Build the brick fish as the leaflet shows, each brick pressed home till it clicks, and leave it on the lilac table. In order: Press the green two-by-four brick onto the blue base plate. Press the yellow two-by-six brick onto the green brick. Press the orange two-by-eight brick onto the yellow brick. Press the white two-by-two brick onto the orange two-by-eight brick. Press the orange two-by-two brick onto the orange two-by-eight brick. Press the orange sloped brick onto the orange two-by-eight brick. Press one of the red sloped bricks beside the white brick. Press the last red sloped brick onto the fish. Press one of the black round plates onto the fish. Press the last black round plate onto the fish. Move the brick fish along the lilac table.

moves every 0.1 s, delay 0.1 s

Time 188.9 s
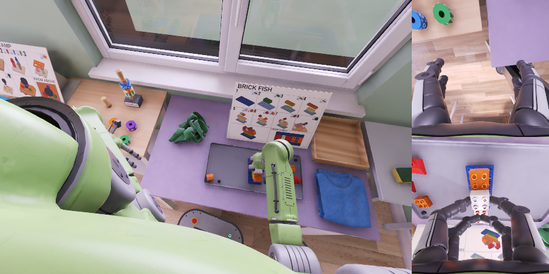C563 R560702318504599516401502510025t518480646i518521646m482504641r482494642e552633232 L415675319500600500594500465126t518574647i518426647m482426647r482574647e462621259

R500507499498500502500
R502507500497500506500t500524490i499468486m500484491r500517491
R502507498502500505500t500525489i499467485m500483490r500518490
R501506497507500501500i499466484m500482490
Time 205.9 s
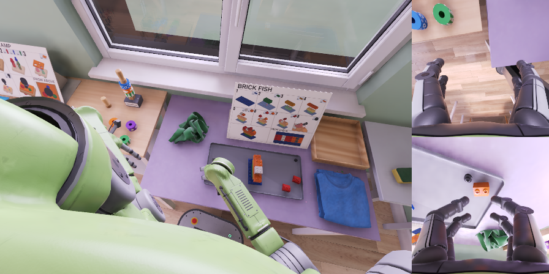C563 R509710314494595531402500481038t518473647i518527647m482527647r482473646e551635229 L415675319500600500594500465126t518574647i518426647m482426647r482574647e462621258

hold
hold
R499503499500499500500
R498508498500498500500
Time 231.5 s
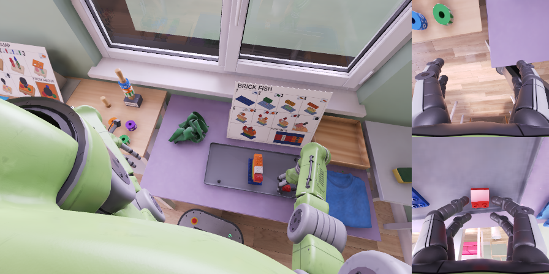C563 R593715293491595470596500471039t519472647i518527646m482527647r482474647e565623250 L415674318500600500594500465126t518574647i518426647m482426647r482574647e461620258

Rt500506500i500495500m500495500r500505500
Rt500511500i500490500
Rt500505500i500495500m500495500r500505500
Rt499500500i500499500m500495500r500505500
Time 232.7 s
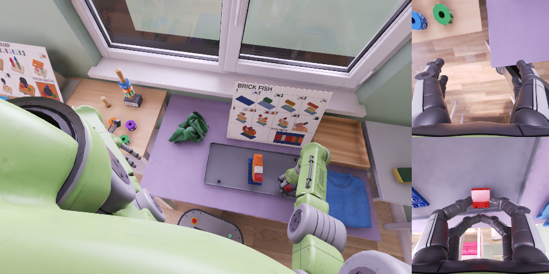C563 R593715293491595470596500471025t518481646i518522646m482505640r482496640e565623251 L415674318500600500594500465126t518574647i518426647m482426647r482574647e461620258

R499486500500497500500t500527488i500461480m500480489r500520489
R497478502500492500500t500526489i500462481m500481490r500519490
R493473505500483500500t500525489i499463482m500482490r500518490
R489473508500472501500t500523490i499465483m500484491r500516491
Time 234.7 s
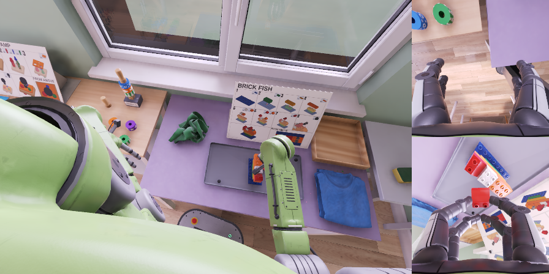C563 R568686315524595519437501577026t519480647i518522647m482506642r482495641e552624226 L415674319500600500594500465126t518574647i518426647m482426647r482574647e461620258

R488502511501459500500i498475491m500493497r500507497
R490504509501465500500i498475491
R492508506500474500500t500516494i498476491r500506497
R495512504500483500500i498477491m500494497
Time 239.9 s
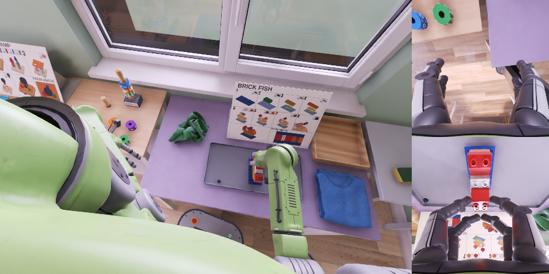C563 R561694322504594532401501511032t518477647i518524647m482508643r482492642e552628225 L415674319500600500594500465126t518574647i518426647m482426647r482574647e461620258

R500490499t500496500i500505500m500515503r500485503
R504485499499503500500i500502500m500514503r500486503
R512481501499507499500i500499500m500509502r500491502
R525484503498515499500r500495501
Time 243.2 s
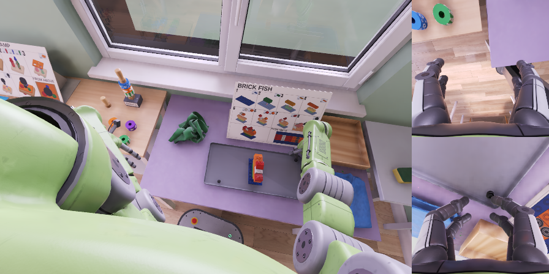C563 R619714328522597490475515596039t518473646i518527646m482526646r482474646e574621271 L415674318500600500594500465126t518574647i518426647m482426647r482574647e461620258

R499500488
R499499487
R498499487
R498500488
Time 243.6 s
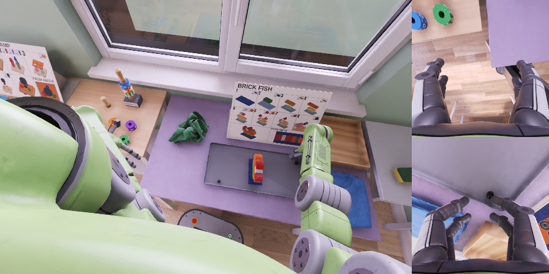C563 R618714324522597490475515596039t518473646i518527646m482526646r482474646e572623266 L415674318500600500594500465126t518574647i518426647m482426647r482574647e461620258

R499500492500501500500
R500499496
R500496499
R500494500
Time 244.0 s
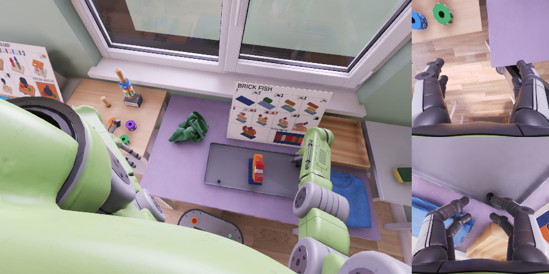C563 R618714321522597490476515596039t518473646i518527646m482526646r482474646e571624264 L415674318500600500594500465126t518574647i518426647m482426647r482574647e461620258

R500491500
R500489499
R500487498
R499489499
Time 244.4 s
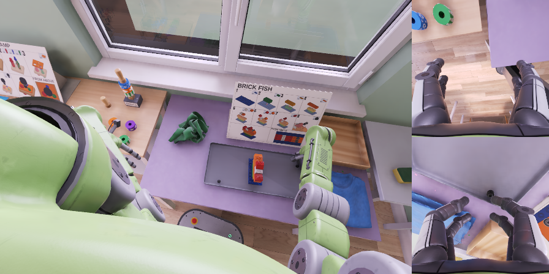C563 R618710321522597490476515596039t518473646i518527646m482526646r482474646e571623263 L415674318500600500594500465126t518574647i518426647m482426647r482574647e461620258

R499493499
hold
hold
hold
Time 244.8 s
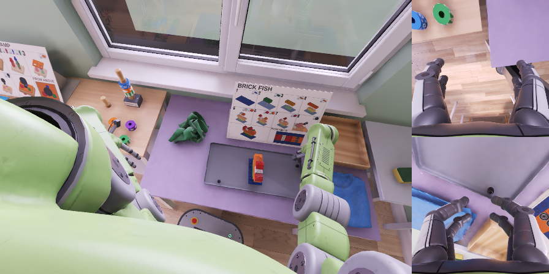C563 R618708321522597490476515596039t518473646i518527646m482526646r482474646e570622262 L415674318500600500594500465126t518574647i518426647m482426647r482574647e461620258

Rt500498501i500502501m500503501r500497501
Rt500487504i500513504m500514504r500486504
Rt500470504i500530504m500531504r500469504
Rt500462501i500540500m500540500r500460500
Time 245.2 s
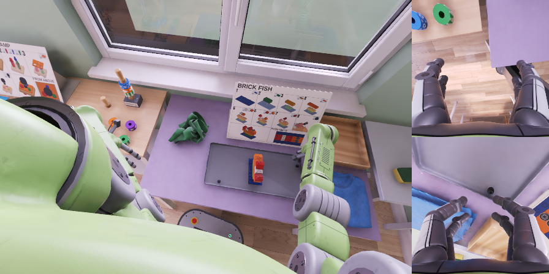C563 R618708321522597490476515596053t518465649i518534649m482534649r482466649e570622262 L415674318500600500594500465126t518574647i518426647m482426647r482574647e461620258

Rt500467496i500534496m500535496r500466496
Rt500481496
hold
Rm500503499
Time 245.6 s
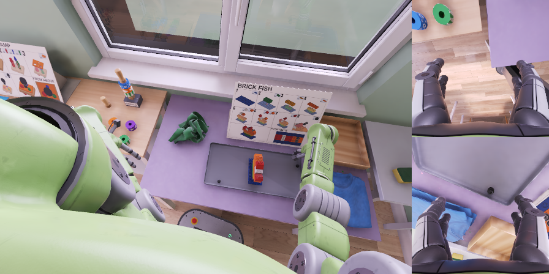C563 R618708321522597490476515596126t518427647i518572647m482573647r482428647e570622262 L415674318500600500594500465126t518574647i518426647m482426647r482574647e461620258

hold
Rt500501500i500499500m500499500r500501500
Rt500509500i500493500m500493500r500506500
R500499500501502501500t500512500i500488500m500488500r500512500
R500499500501503502500t500511500i500488500m500488500r500511500
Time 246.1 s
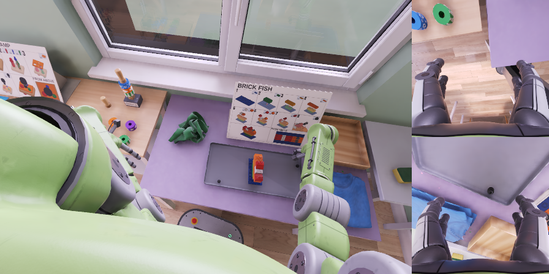C563 R618708321522597490476515596122t518431647i518569647m482569647r482431647e571622262 L415674318500600500594500465126t518574647i518426647m482426647r482574647e461620258

R500499500501504502500t500508500i500489500m500488500r500511500
R500499500501504502500t500506500i500489500m500488500r500511500
R500499500501504502500t500505500i500488500m500488500r500511500
R500500500501503502500t500505500i500489500m500488500r500511500
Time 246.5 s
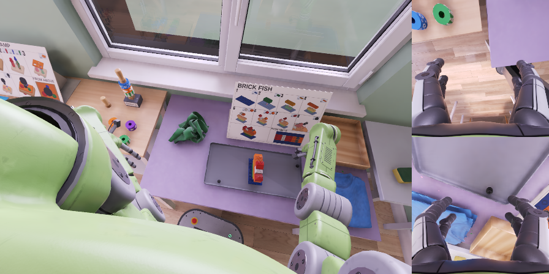C563 R618708322519598490481513597099t518442647i518556647m482556647r482443647e571622263 L415674318500600500594500465126t518574647i518426647m482426647r482574647e461620258

R500501500501503502500t500507499i500488495m500488495r500511497
R500501499502504502500t500508500i500488491m500488491r500511493
R500500499502504501500t500509499i500487485m500487485r500512487
R500500500501503501500t500509496i500489488m500489488r500512486
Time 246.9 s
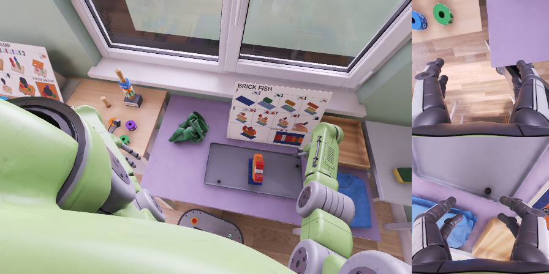C563 R618708322515598491486511598075t518450647i518540643m482540642r482458644e573621264 L415674318500600500594500465126t518574647i518426647m482426647r482574647e461620258

R500500500501503502500t500509493i500490493m500490493r500511491
R500501500501504502500t500509490i500490498m500490498r500511496
R500501500501504502500t500512487i500494499m500494499r500510498
R500501500501503502500t500511490i500494499m500494499r500506499
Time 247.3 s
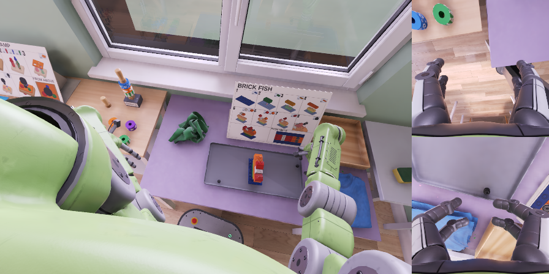C563 R618709322513599492491509599049t518462640i518527631m482527631r482472631e574621264 L415674318500600500594500465126t518574647i518426647m482426647r482574647e461620258

R500501499502503502500t500509495r500504500
R500501499502504501500t500506499i500497500m500497500r500502500
R500501500501504501500t500505500
R499501500501503502500i500501500m500501500
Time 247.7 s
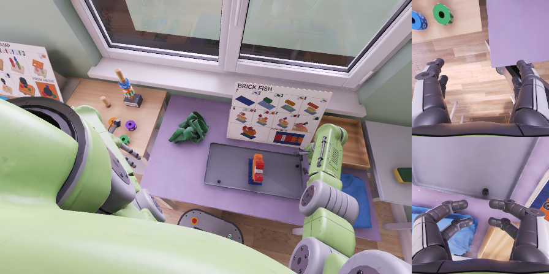C563 R618710322510599493496507600032t518474631i518521630m482521630r482479631e574621264 L415674318500600500594500465126t518574647i518426647m482426647r482574647e461620258

R500500500502503502500t500505498i500496498m500496498r500505498
R500501500502504502500t500502500i500499500m500499500r500501500
R500501500501504501500t500503499i500495498m500495498r500504498
R500501499501503501500t500501501i500501501m500501501r500498501
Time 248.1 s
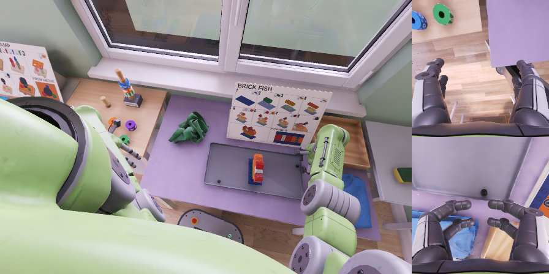C563 R618710323506600495502505600024t518479630i518519630m482519630r482481630e576620265 L415674318500600500594500465126t518574647i518426647m482426647r482574647e461620258

R499502499501503502500
R499502500502504502500
R500502500502504501500
R500502500502503501500
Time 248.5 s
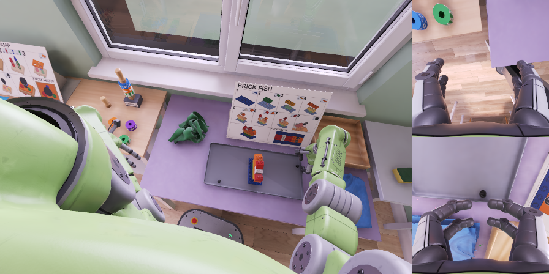C563 R618711323504600496507503600024t518480631i518520630m482520630r482480630e576620265 L415674318500600500594500465126t518574647i518426647m482426647r482574647e461620258

R500502500502503502500
R500502499501504502500
R500502499501504501500
R500503500502503501500
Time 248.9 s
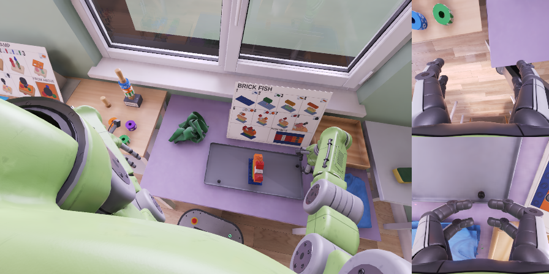C563 R618712323502600498512502599024t518480631i518520630m482520630r482480631e577620265 L415674318500600500594500465126t518574647i518426647m482426647r482574647e461620258

R499504500502503501500
R499505499501502501500
R500505499
R500503500
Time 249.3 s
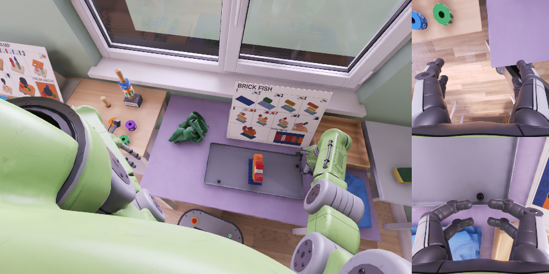C563 R617714323500600500516500599024t518480631i518520630m482520630r482480631e578621265 L415674318500600500594500465126t518574647i518426647m482426647r482574647e461620258

R500502500
hold
hold
hold
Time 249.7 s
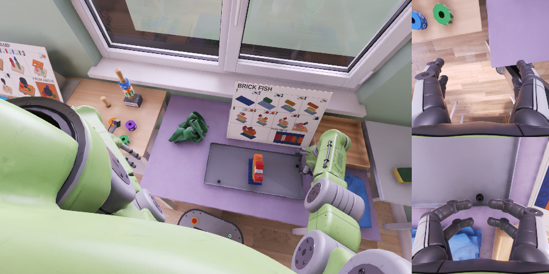C563 R618716324500600500516500599024t518480631i518520630m482520630r482480631e578621265 L415674318500600500594500465126t518574647i518426647m482426647r482574647e461620258

hold
R500503498500501500500
R500507498
R500511499
R500512500
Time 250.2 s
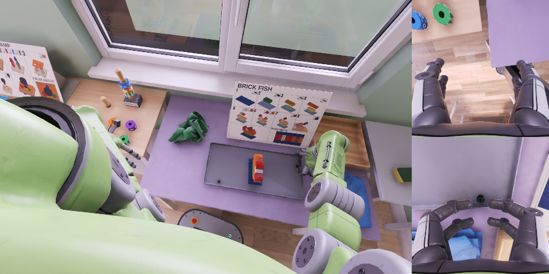C563 R618719323500600500517500599024t518480631i518520630m482520630r482480631e579621267 L415674318500600500594500465126t518574647i518426647m482426647r482574647e461620258

R500510499
R500506499
hold
hold
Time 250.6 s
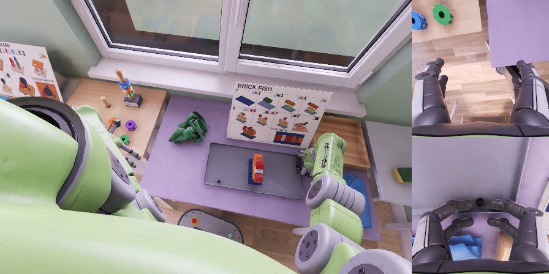C563 R618722323500600500517500599024t518480631i518520630m482520630r482480631e580621268 L415674318500600500594500465126t518574647i518426647m482426647r482574647e461620258

hold
hold
Rt500503500i500497500m500498500r500503500
Rt500505500i500495500m500495500r500505500
Rt500505500
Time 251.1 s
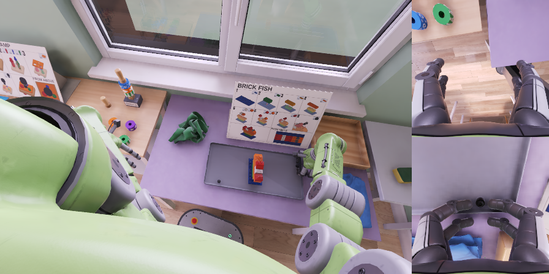C563 R618722323500600500517500599022t518481631i518519630m482519630r482481631e580622268 L415674318500600500594500465126t518574647i518426647m482426647r482574647e461620258

Rt500504500i500495500m500495500r500505500
Ri500495500m500495500r500505500
Rt500503500i500495500m500495500r500505500
Rt500498500i500501500m500495500r500505500
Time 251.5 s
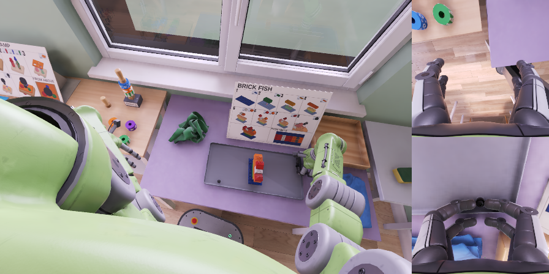C563 R618722323500600500517500599012t518486631i518514631m482513630r482487631e580622268 L415674318500600500594500465126t518574647i518426647m482426647r482574647e461620258

Ri500501500m500495500r500505500
Rm500495500r500505500
Rm500495500r500505500
Rt500502499i500498499m500499499r500501499
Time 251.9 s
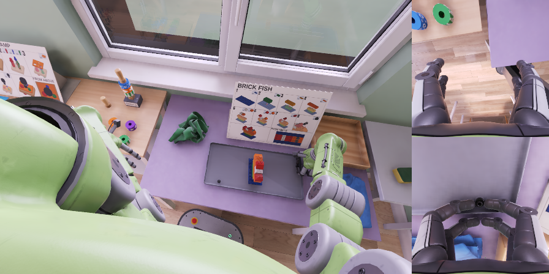C563 R618722323500600500517500599014t518484631i518514631m482508630r482492631e580622268 L415674318500600500594500465126t518574647i518426647m482426647r482574647e461620258

Rt500505498i500494497m500496497r500504497
Rt500506500i500495500m500497500r500503500
Rt500501500i500499500m500499500r500501500
Rt500503499i500497498m500496498r500504498
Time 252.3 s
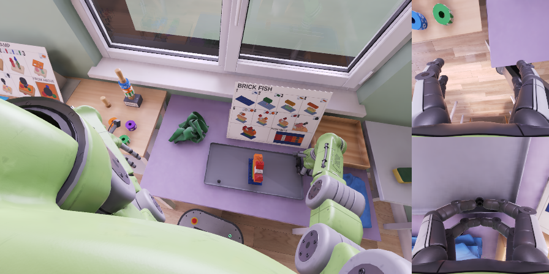C563 R618722323500600500517500599010t518486631i518513631m482506631r482493631e580622268 L415674318500600500594500465126t518574647i518426647m482426647r482574647e461620258

Rt500503498i500495497m500495496r500505496
Rt500504498i500494497m500494496r500506496
Rm500494497r500506497
R500498499
R500494499m500495498
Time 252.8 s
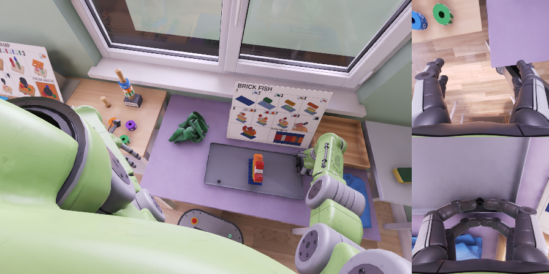C563 R618722323500600500517500599010t518487630i518513630m482506630r482494630e580621268 L415674318500600500594500465126t518574647i518426647m482426647r482574647e461620258

R498489500e495502494
R492483501500496500500t500505498i500493497m500494497r500507497e490503491
R483479501500492500500t500506497i500492496m500492496r500508496
R470476503500486500500
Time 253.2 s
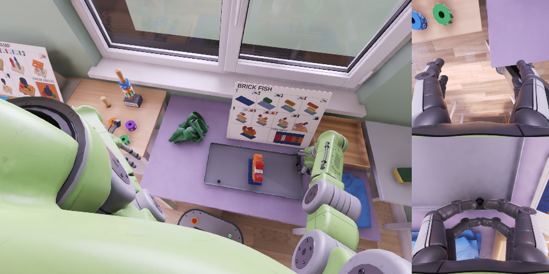C563 R615717324500600500513500599010t518487631i518513630m482506630r482494630e577623265 L414674318500600500594500465126t518574647i518426647m482426647r482574647e461621258

R458475504500481500500t500506496i500490495m500491495r500509495
R449475506500477500500
R444476506500474500500
R442478507499472501500
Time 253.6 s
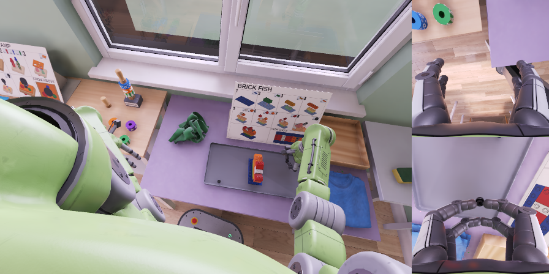C563 R594705326501600501479499598010t518487631i518513631m482506630r482494631e564624257 L415674318500600500594500465126t518574647i518426647m482426647r482574647e461621258

R443480507499472501500
R449483506500476501500
R458488504500480501500
R469494503499485501500
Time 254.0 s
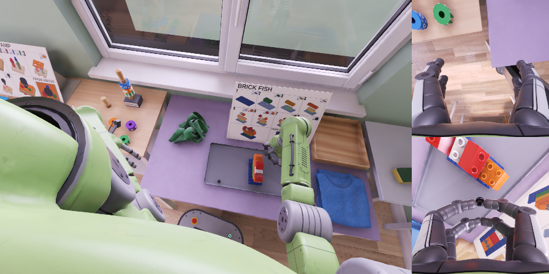C563 R575698329501600501449500586010t518487631i518513631m482506630r482494631e558623254 L415674318500600500594500465126t518574647i518426647m482426647r482574647e461621258

R480499502499490501500
R490503501
R497505499
R500504499
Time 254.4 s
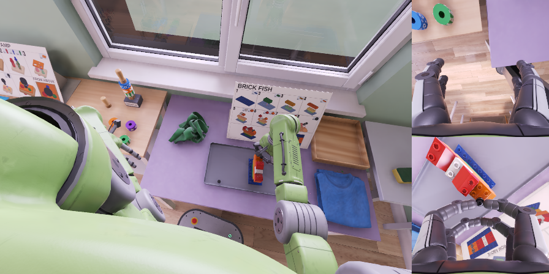C563 R567698330501600500438500579010t518487631i518513631m482506630r482494631e556623254 L415674318500600500594500465126t518574647i518426647m482426647r482574647e461621258

hold
R500500499
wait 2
R501501500
R502502501501499500500
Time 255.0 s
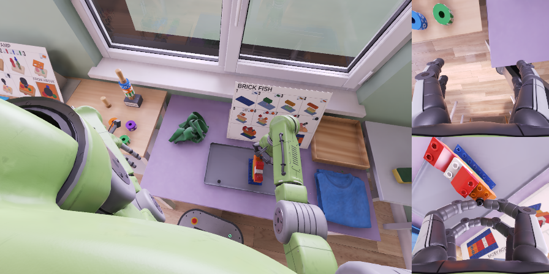C563 R567699330500600500439500579010t518487631i518513631m482506630r482494631e556623254 L415674318500600500594500465126t518574647i518426647m482426647r482574647e461621258

R501502500
R500502499
R500502499
R500503499
